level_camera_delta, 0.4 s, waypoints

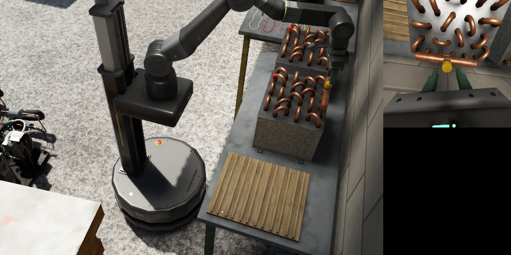R 548 908 1112, 12 99 -1, 10 0 99, 41. Base. Camera 1254, 0 73 68, 100 0 0

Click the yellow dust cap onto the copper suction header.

R468440511 B500500500
